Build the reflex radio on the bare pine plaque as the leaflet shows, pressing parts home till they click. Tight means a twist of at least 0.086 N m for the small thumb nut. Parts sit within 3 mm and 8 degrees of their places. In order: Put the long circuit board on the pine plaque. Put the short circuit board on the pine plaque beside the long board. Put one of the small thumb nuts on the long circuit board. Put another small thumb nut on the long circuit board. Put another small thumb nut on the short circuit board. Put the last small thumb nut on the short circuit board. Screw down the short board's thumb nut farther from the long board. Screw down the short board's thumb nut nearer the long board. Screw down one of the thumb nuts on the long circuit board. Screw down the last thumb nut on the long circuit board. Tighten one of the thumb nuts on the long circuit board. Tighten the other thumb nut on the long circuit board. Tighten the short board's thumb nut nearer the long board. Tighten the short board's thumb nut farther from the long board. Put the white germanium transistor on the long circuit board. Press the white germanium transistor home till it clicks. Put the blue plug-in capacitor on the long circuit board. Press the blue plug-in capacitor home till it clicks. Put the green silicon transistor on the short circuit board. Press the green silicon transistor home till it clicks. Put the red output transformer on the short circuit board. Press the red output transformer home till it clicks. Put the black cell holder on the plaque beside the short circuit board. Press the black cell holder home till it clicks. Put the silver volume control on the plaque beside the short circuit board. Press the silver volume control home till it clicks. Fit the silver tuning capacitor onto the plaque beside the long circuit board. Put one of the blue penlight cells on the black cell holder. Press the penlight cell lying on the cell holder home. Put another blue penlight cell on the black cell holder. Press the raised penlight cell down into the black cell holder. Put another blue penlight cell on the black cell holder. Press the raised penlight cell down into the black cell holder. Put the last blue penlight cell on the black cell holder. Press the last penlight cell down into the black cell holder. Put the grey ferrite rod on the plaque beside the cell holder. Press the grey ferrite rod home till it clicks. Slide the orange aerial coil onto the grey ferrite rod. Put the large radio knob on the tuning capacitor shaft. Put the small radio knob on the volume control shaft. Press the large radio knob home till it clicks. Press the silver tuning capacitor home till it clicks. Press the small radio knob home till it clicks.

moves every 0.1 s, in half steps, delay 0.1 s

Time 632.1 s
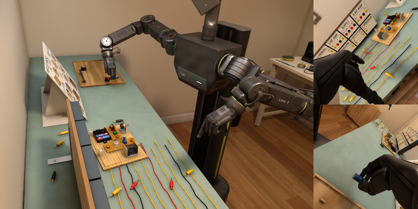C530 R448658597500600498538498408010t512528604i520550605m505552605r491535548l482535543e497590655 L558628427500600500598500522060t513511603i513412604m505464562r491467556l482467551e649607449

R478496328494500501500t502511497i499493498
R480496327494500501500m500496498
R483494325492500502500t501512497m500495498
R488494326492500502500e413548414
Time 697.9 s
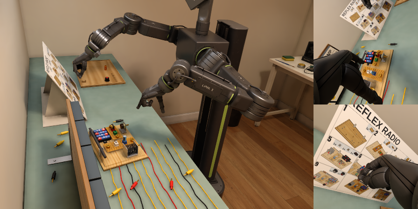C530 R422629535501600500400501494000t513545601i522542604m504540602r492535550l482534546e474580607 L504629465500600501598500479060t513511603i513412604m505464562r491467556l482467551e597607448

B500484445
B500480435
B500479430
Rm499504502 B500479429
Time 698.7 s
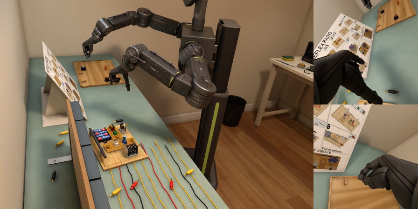C530 R416629608501600499405501530000t513544601i522542604m503541602r492535550l482534546e489580655 L468628514500600500584500446060t513511603i513412604m505464562r491467556l482467551e551607463

Ri500501500 B500494481
hold
hold
hold
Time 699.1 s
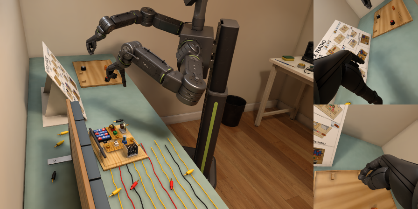C530 R417629618501600499406501534000t513544601i522542604m503541602r492535550l482534546e494580663 L465628521500600500581500442060t513511603i513412604m505464562r491467556l482467551e543607468

hold
hold
hold
hold
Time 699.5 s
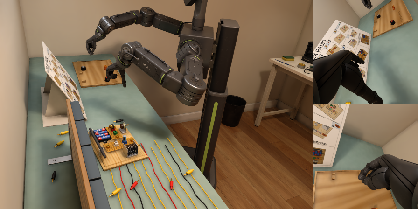C530 R417629618501600499406501534000t513544601i522542604m503541602r492535550l482534546e494580663 L465628521500600500581500442060t513511603i513412604m505464562r491467556l482467551e543607468

hold
hold
hold
hold
hold
hold
hold
hold
Ri501501500
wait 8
R520498532500494500500 L499502530500504504500t500492501i500504501
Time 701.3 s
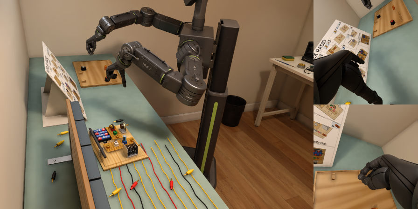C530 R417629617501600499406501534000t513544601i523542603m504541602r492535550l482534546e494580663 L465628521500600500581500442060t513511603i513412604m505464562r491467556l482467551e543607468

R541498565500488500500e530478579 L493508559498510510500t500487501i500509501
R566496603500480500500i500501500e554466623 L486514603497518517500t500484501i500512501
R584496630500474500500e578468649 L479520635495522522500t500487500i500508499
R599498643500470500500e596482658 L477522656495526527500t500487500
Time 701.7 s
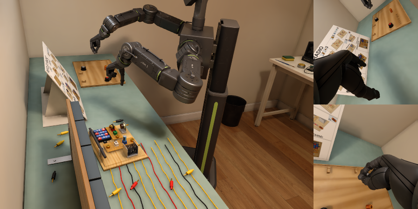C530 R425629630500600500403500526000t513544601i522542603m504541602r492535550l482534546e500576679 L463630533493600499577504436038t513495604i513426606m505464562r491467556l482467551e536602468

R609498645499470498500e612502659 L477526667494528528500t500486500i500506499
R616498641499470498500e626520652 L477526672494530529500t500489500i500510500
R621498637499470498500e638530640 L478528673494530528500t500497500i500513500
R626498634500472500500e650536624 L478528673492530529500t500498500i500510500
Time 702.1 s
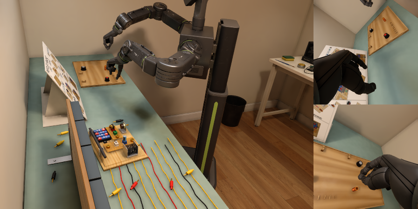C530 R441629652500600500401500510000t513544601i522542603m504541602r492535550l482534546e519577704 L457635559478598496565512425021t513482604i513435605m505464562r491467556l482467551e514590475

R631498630500472500500e662538608 L476528674492530529500t500498500i500505500
R636498623500474500500 L476528674490530529500t500495499i500506499l501500499
R642498617501474497500 L477528676490530529500t502476493i503523493m500500498r500500498l501500498
R646498611501474497500 L476528674490528529500t500496499i500505499m500499500r500499500l501500500e381496666
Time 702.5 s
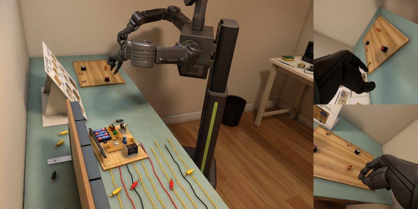C530 R459628670499600499400499497000t513544601i522542603m504541602r492535550l482534546e538582717 L453639582466594495553514416014t513480604i513442605m505464562r491467556l482467550e496583489

R648498606501476497500 L476528674487526529500t500504501i499495501m500500501
R650500602500476500500 L476528672487526529500r500500501l500500501
R646500598500476500500 L476526672485526529500e437512680
R632500587500480500500 L475526671485526529500e455518676
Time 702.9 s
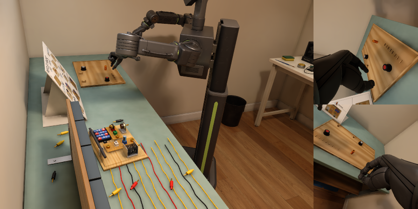C530 R484628689499600500401499483000t513544601i522542603m504541602r492535550l482534546e575596724 L448644612450586494536514408014t513479604i513442605m505464563r492466556l482467550e475583522

R608498570501482497500 L475528671483526529500e472518679
R573498544 L472528670483524529500e489520677
L471528668480524528500e505522678
L474528664480522528500
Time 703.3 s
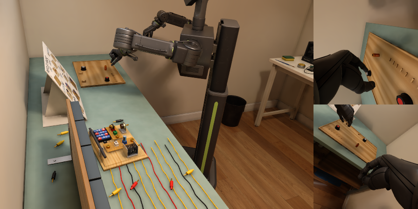C530 R498628698500600500403500476000t513544601i522542603m504541602r492535550l482534546e590604721 L443648639437577493521508403015t513480604i513441605m505464563r492466556l482467550e472586550

R505498502 L476530655482520527500e528556656
L481536625486516522500e526580616
L488542588490512516500e523592578
L493534548e515574544
